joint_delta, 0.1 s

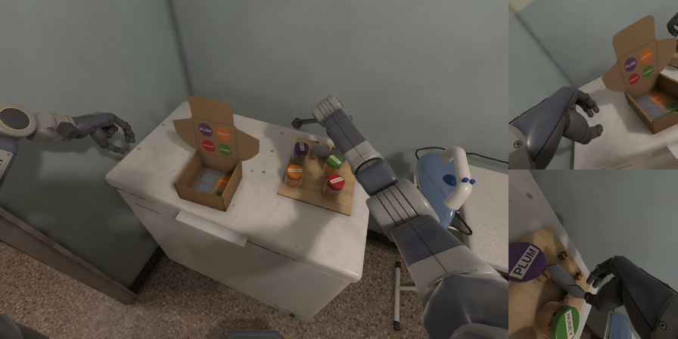R joints 11 64 -44 35 0 -68 28, 718 -293 93, -11 -41 -91, 96 -27 0, 15, tips 15 32 125, 24 62 126, 6 62 126, -10 41 66, -22 39 59. L joints 68 67 -67 74 89 -62 -21, 587 358 208, 13 -26 -96, -93 31 -21, 22, tips 15 -28 124, 24 -66 125, 6 -65 125, -10 -40 66, -22 -39 60. Torso joints 651. Base. Head 0 49. Camera 112 1 658, 65 0 -76, 0 -100 0

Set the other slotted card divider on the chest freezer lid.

R500498499502499500501501t500500499i500500500m500500500r500500499l500500500 L500500500500500500500499t500500500i499500500m500500500l500500500 B500500500 E500499
